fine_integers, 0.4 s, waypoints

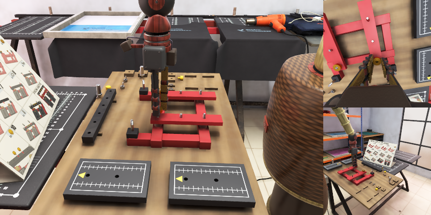R 515 111 103, 0 0 -100, 1 100 0, 25. Camera 370 729 461, 18 -85 -50, -98 -21 -1
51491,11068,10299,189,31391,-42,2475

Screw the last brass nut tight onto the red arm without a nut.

51520,11102,9522,464,31391,12,1552
